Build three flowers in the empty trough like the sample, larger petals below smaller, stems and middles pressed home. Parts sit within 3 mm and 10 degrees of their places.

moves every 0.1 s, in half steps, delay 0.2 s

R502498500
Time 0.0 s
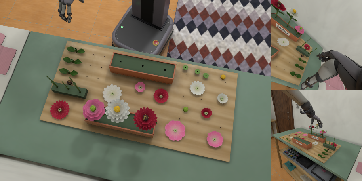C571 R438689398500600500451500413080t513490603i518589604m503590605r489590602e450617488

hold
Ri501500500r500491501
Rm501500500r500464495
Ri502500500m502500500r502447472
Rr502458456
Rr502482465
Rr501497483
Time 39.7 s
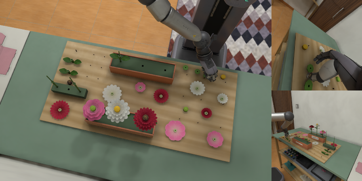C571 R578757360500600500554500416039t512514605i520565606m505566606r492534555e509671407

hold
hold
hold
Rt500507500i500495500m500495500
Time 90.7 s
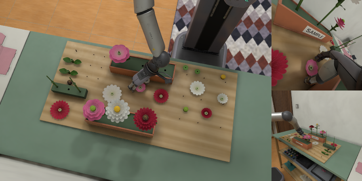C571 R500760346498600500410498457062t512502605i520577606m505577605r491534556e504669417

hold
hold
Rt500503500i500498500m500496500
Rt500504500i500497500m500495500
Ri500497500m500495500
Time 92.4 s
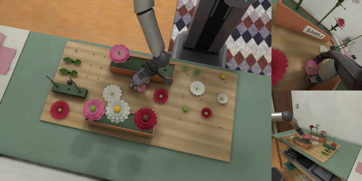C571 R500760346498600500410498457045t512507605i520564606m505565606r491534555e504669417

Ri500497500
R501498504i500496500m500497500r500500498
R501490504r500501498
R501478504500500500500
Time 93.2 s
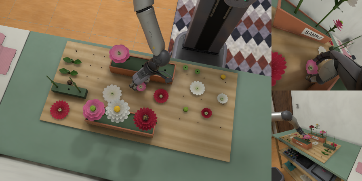C571 R500756346498600499410498457041t513510604i520564606m505563605r491535551e503668419

R496420511
R493410515
R486400522500502498500
R480394529t501506500m500497499e496486534
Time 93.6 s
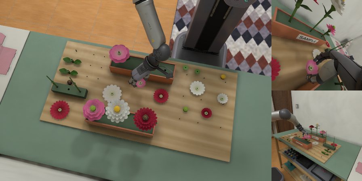C571 R499744346498600499410498457040t512510604i520563605m505563605r491535551e502664424

R470392541e493496546
R459392553e492510555
R446402569e492526564
R438418582502500500500e494544566
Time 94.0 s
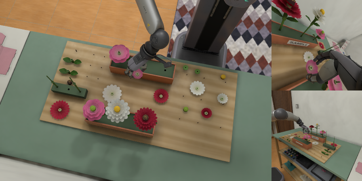C571 R495726350499600499409499458039t512511604i520563605m505562605r491535551e500663436

R432436589t500504500i500497500e497560557
R433448587502500498500e502560545
R440460578e503542527
R449470566e505522519
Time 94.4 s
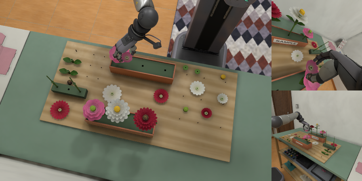C571 R484712363500600499409499458038t512511604i520563606m505562605r491535551e498676452

R464486552e502504511
R476498540
R487506526
R495508513
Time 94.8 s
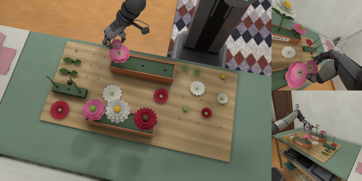C571 R475707373500600500409500458038t512511604i520562606m505562605r491535551e500688459

R499508506
hold
hold
Rt500505500i500497499m500497500
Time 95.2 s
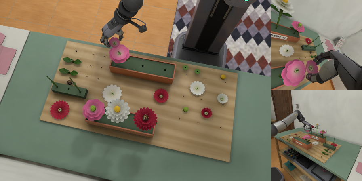C571 R473709375500600500409500458038t512512604i520562606m505562605r491535551e501690461

R505502505
hold
hold
R504500503
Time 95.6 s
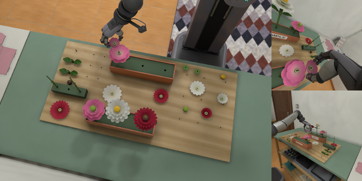C571 R473709375500600500409500458037t512512605i520561605m505561605r491535551e501690461

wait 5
R506500503
R507502503
hold
hold
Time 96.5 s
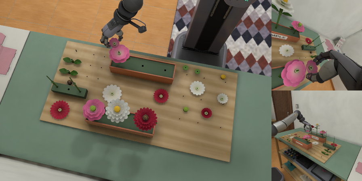C571 R473709375500600500409500458036t512512605i520561605m505561605r491535551e501690461

hold
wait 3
R513512498
R519526495
R523544494
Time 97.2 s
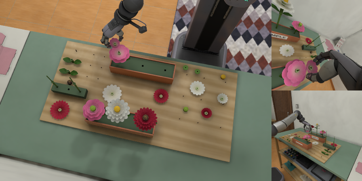C571 R473709375500600500409500458036t512512605i520561605m505561605r491535551e501690461

R519554495
R515546499
R510532502
R506516503
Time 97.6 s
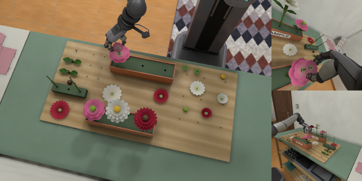C571 R476717373500600500409500458036t512512605i520561605m505561605r491535551e502691462

R506510503
R505506505
R505504507
R503502507
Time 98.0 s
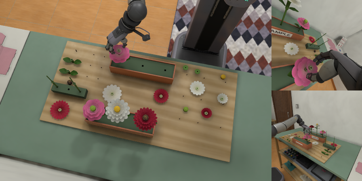C571 R477720373500600500409500458036t512512605i520561605m505561605r491535551e502691462

R501502504
hold
R506502503
hold
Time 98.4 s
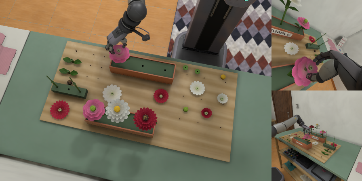C571 R476720373500600500409500458036t512512605i520561605m505561605r491535551e502692462

R505502507
R503502507
R501502504
R504506503
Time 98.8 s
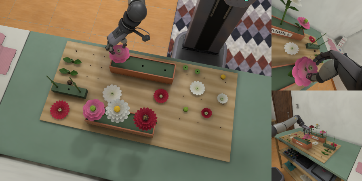C571 R476720373500600500409500458036t512512605i520561605m505560605r491535551e502692462

R506510503
R506514503
R505516505
R505514505
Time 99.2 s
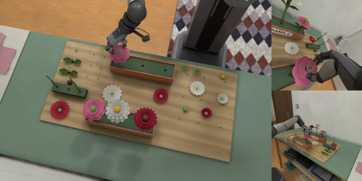C571 R476722373500600500409500458035t512512605i520561605m505560605r491535551e502692462

hold
hold
hold
hold
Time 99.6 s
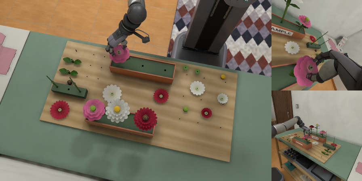C571 R476724373500600500409500458035t512512605i520561605m505560605r491535551e502692463

Rt500502500i500499500m500499500
Rt500499500i500499500m500499500
Rt500498500i500502500m500502500
Rt500497500i500503500m500503500
Rt500496500i500505500m500505500
Rt500493500i500509500m500510500r500500501
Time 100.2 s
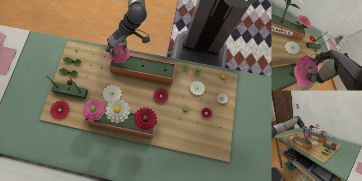C571 R476724373500600500409500458037t512511605i520561605m505561605r491535551e502692463

Rt500493500i500511500m500512500r500499503
Rt500496500
Rr500499503
hold
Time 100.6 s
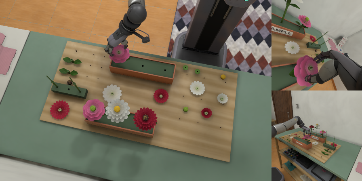C571 R476724373500600500409500458054t512505605i520571605m505571606r491535552e502692463

R506490503
R506472503
R517454495
R538444481
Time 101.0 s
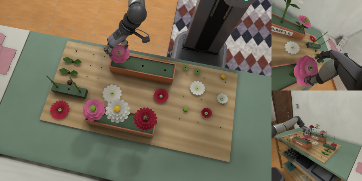C571 R476723373500600500409500458059t512503605i520575605m505575605r491534555e502692463

R564456461
R586484443
R598514433
R603536430
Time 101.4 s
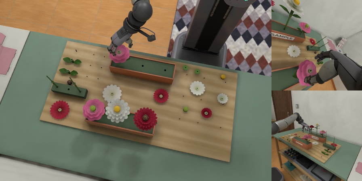C571 R483715368500600500409500458059t512503605i520575605m505575605r491534555e500687459

R605548430500500500500
R605552430
R605554430
R605552430e549446338
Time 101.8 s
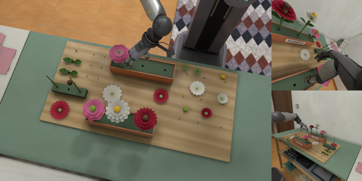C571 R500720356499600500409500458059t512503605i520575605m505575605r491534555e499668445

R605552430
R605552430
R605552430498498500500
R605552428
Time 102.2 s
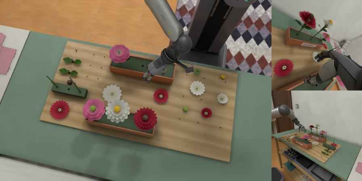C571 R518730343499600500409500458059t512503605i520575605m505575605r491534555e505656422

R605552428e586534370
R605552430e592546379
R600552434e592556393
R591550440
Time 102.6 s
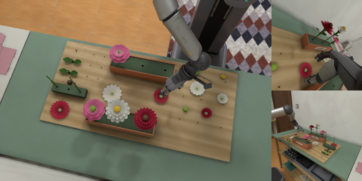C571 R535738330499600500409499458059t512503605i520575605m505575605r491534555e517656401

R572546455
R548542472
R525532486
R511520498
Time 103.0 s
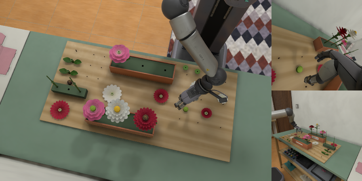C571 R549746321500600500409500458059t512503605i520575605m505575605r491534555e530663387

R502510502
R501504504
hold
hold
